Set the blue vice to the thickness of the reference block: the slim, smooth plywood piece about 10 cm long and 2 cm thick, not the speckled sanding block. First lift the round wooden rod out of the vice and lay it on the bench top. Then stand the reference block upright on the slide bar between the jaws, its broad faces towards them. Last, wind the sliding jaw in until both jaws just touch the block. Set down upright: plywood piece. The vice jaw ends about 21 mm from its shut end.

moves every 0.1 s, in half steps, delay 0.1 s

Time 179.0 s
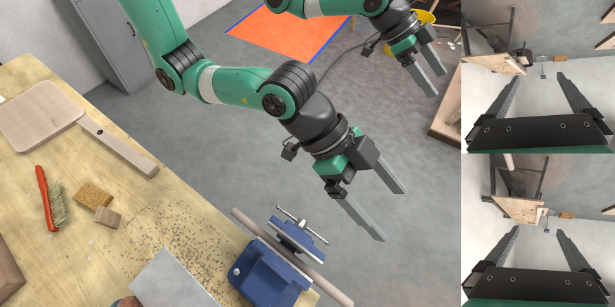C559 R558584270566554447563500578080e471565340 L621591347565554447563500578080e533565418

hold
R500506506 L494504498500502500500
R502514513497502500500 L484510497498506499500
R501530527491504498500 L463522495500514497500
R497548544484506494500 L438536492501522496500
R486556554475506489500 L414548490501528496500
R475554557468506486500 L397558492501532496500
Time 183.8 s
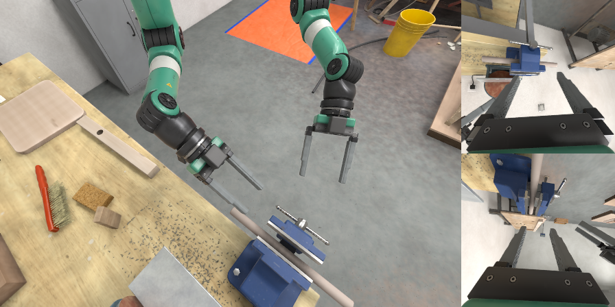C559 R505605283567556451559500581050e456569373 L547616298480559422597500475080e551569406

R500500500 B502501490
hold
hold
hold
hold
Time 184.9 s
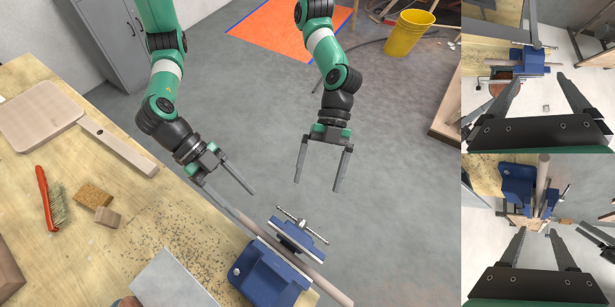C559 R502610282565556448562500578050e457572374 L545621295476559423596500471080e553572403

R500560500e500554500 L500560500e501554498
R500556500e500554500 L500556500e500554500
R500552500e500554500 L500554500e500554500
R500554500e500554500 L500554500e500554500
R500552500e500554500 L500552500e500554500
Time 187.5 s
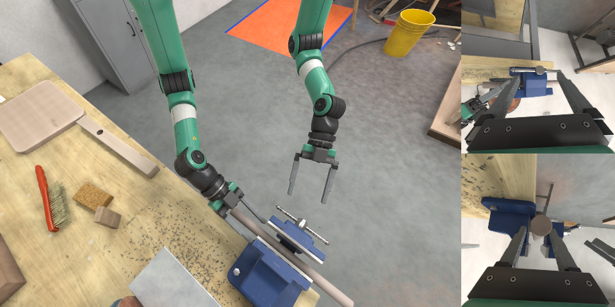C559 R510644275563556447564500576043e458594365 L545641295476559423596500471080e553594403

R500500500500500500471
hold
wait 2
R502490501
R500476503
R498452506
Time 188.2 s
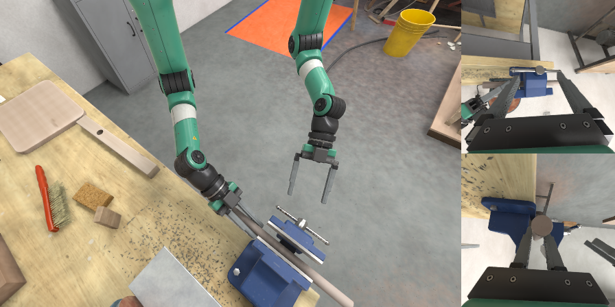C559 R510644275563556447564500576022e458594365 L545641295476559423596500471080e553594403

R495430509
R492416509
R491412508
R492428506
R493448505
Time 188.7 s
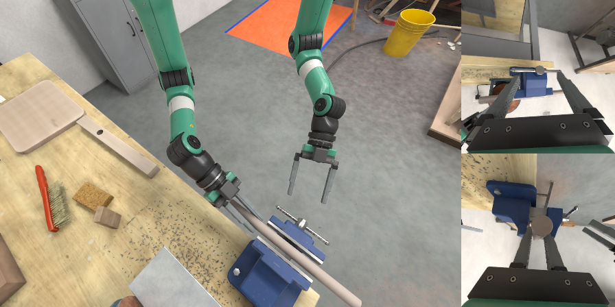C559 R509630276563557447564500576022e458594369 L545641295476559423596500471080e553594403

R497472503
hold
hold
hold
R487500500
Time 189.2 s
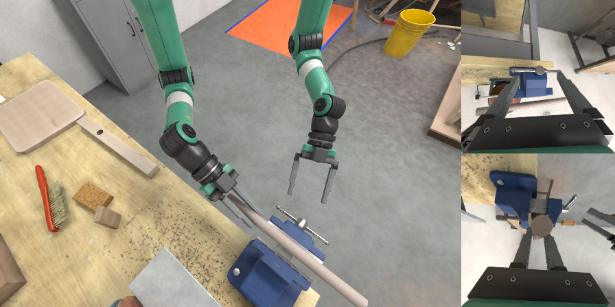C559 R508624277563556447564500576022e458594369 L545641295476559423596500471080e553594403

R472498500498502499500
R442498501
R415500501498504499500
R391500502500506500500
R375500502500508500500
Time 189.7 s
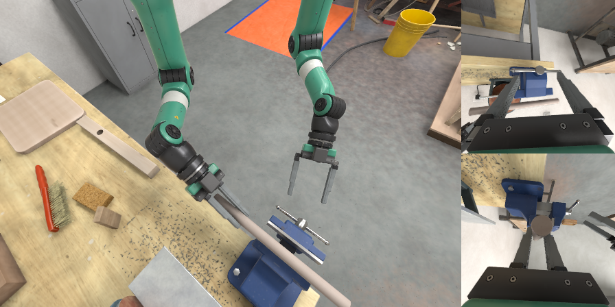C559 R498623277563555446565500576022e457594370 L545641295476559423596500471080e553594403

R367500503500508500500
R365504501500508500500
R372520499500508500500
R383540496500508500500
R404566490
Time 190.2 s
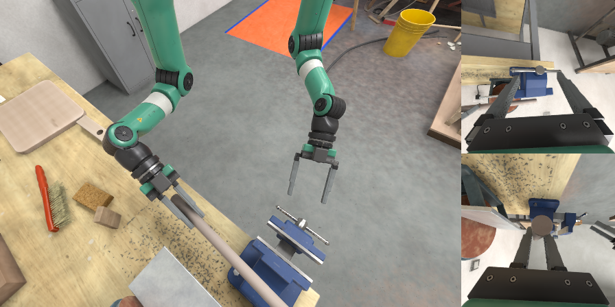C559 R471625277560555442569500572022e456594369 L545641295476559423596500471080e553594403

R425586484500506500500
R446594478
R461594475500506503500
R476590479
R485588487
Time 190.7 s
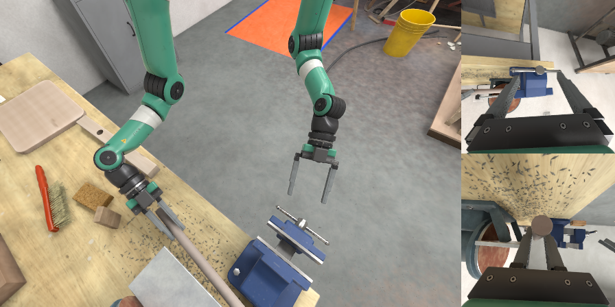C559 R457642273558555440572500570022e450593361 L545641295476559423596500471080e553594403

R492580494
R496568499
R500552500
R500538500500500500500
R500522500
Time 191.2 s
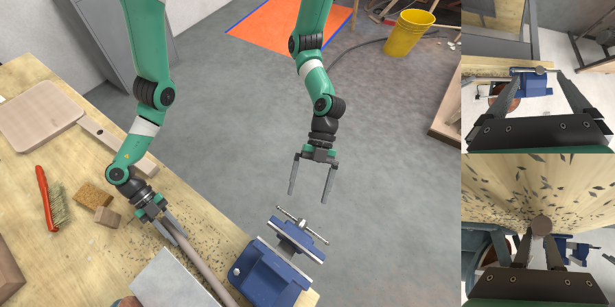C559 R456657272558555440572500569022e446591354 L545641295476559422596500471080e553594403

R500510500
hold
hold
R500500500500500500500
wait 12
R500500500500500500522
hold
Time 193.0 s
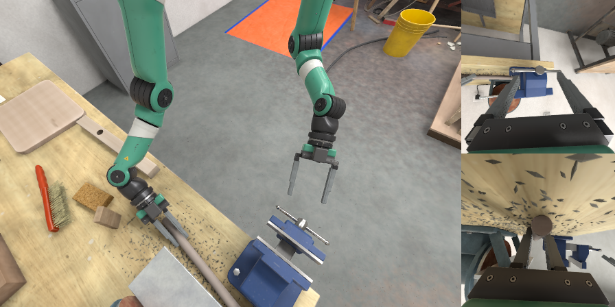C559 R456659272558555440572500569022e445591352 L545641295476559423596500471080e553594403

hold
hold
hold
hold
hold
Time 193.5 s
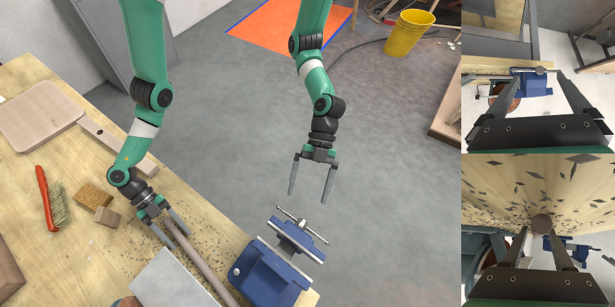C559 R456659272558555440572500569044e445591352 L545641295476559423596500471080e553594403

hold
R496492505
R489478509502500501500
R475454521502504501500
R460432532500508503500
R434426547499522502500
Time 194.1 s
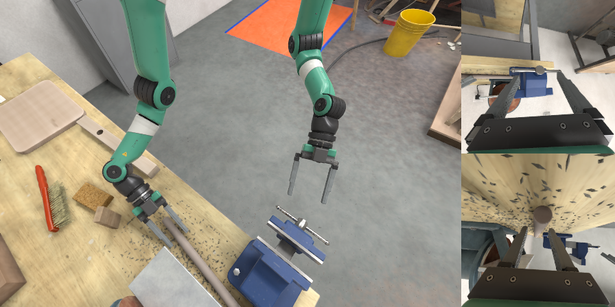C559 R453654273557555439573500569044e446591355 L545641295476559423596500471080e553594403

R414432558499532504507
R401440568500542503500
R396442574502544504500
R394446578504546501500
R394450578506546500500
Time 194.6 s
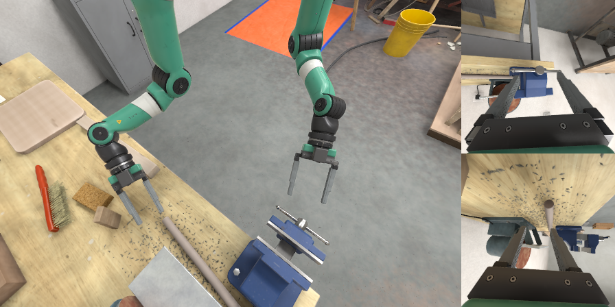C559 R435640286539557428587502549051e454594369 L545641295476559423596500471080e553594403

R391462573506546500500
R385476562504546498500
R380494543503544497500
R383510521500538497500
R404516505498530499500
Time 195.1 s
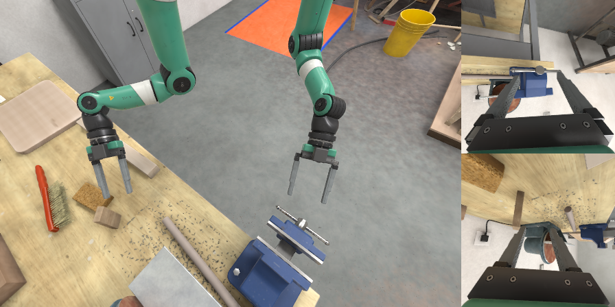C559 R411634299515559421598500518051e458594372 L545641295476559423596500471080e553594403

R433516499497520500500
R464510499
R484506500
hold
hold
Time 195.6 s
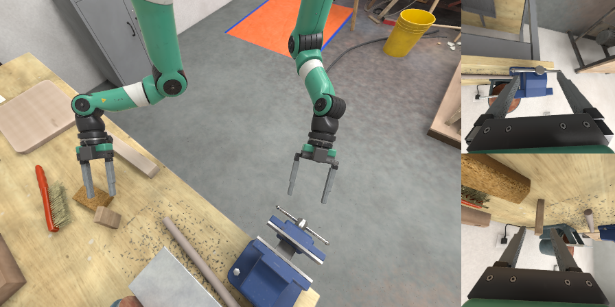C559 R400637299506558419600500507051e452594370 L545641295476559423596500471080e553594403

hold
R501504490
R504508477500498500500
R506514458500496500500
R508518444498494499500
R508520438
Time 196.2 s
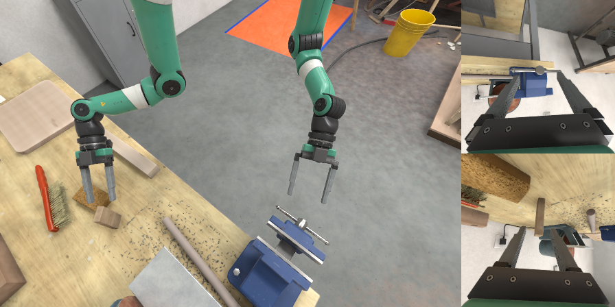C559 R401638295507558419600500509051e451594369 L545641295476559422596500471080e553594403

R506518440
R506514450
R505508460
R502504476
hold
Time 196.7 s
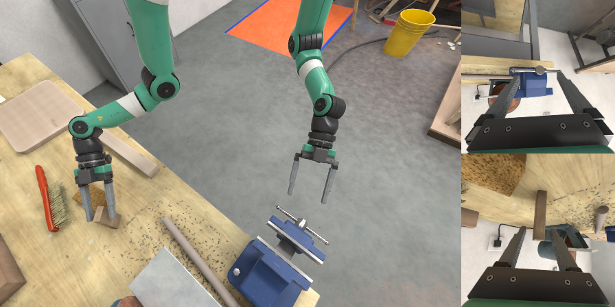C559 R402641284509557419599499510051e447593366 L545641295476559422596500471080e553594403

hold
R500500500499500502460
R500500500499500502460
R502500501500500500460
R500500500500500500460
R500500500500500500470
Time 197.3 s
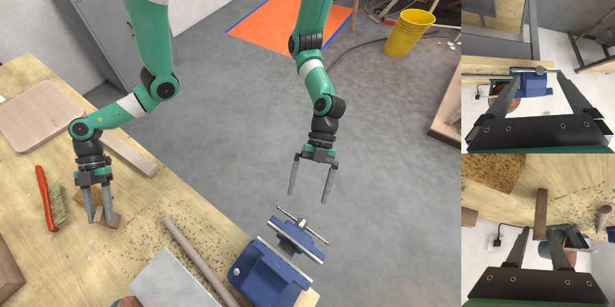C559 R402642283508557418599500510030e446593365 L545641295476559423596500471080e553594403

hold
hold
hold
R500490503
R498474509
R496452526
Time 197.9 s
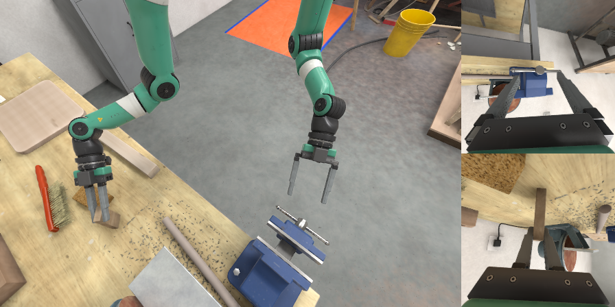C559 R402641283508557418599500510018e447593365 L545641295476559423596500471080e553594403

R497432544
R497414563
R500402571
R506390560
R519384542500498500500
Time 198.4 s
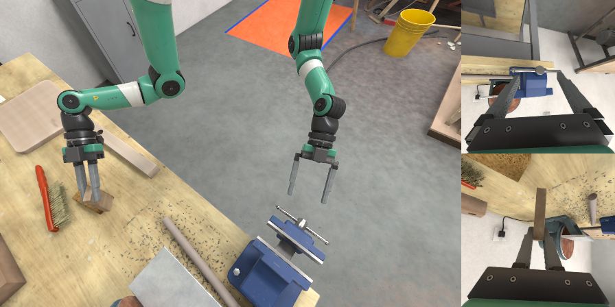C559 R401625294508557418600500510018e450594369 L545641295476559423596500471080e553594403

R545390517500492500500
R574406499500486500500
R603438480498480499500
R622468467498478499500
R631488459498476499500
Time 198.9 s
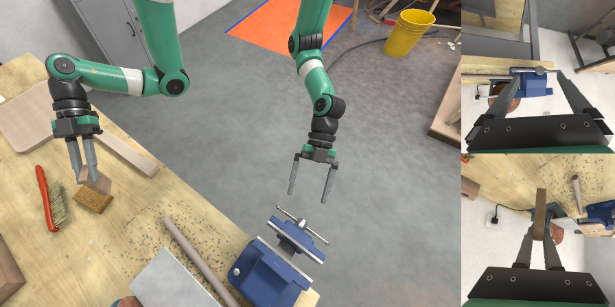C559 R414606296513558420599501517018e453594370 L545641295476559422596500471080e553594403

R634496459498474499500
R634500459498474499500
R634500459498474499500
R634500459498474499500
R634500459498474499500
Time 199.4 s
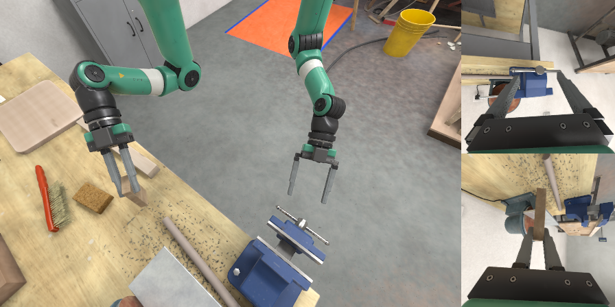C559 R442605288527558423594501533018e461594375 L545641295477559422596500471080e553594403

R634500459500474500500
R634500459500474500500
R634498459500474500500
R634500459500474497500
R634500459500474497500
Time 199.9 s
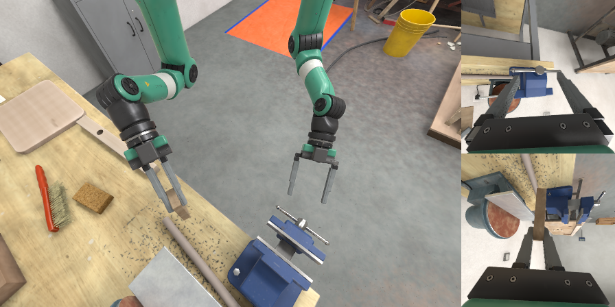C559 R469605279540558429587501550018e459594376 L545641295476559422596500471080e553594403

R634500459498474499500
R634498459500474500500
R634498462500474500500
R634498462500474500500
R633500460498476499500
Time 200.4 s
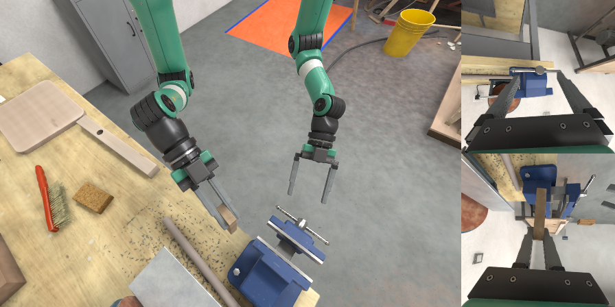C559 R497605271552558438576500564018e458594366 L545641295477559422596500471080e553594403

R626500462498476499500
R615500466500478500500
R589500476500482500500
R562500482500488500500
R535500490
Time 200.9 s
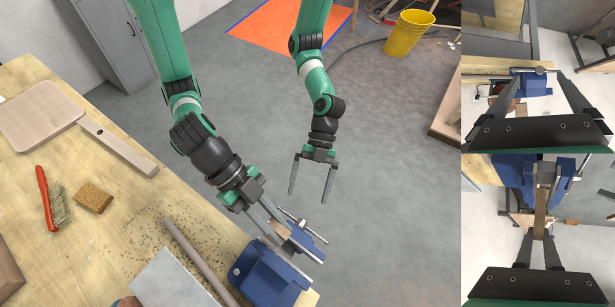C559 R520605265561558446566500575018e464591352 L545641295477559422596500471080e553594403

hold
hold
hold
hold
R509500492
R520502486
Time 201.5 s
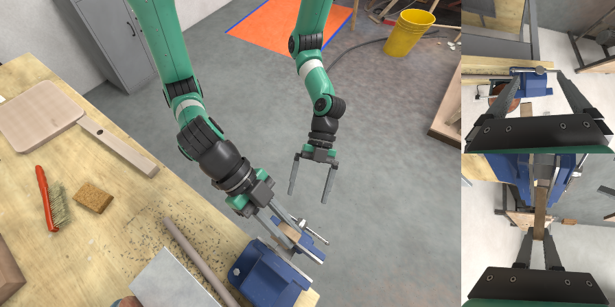C559 R524605264562558447564500576018e465590349 L545641295476559423596500471080e553594403

R529520478501498498500
R531542476
R521566484
R511580493
R503582500
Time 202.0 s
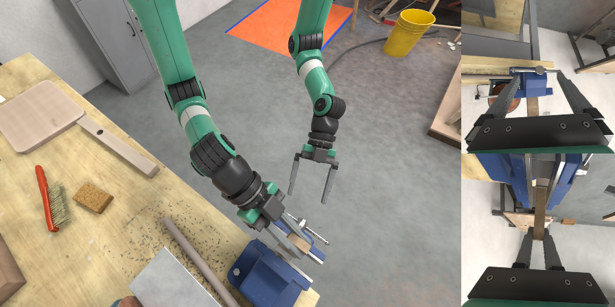C559 R529612260563557448564499577018e467589346 L545641295476559422596500471080e553594403

R499572502
R500554500
R500538500
R500522500
hold
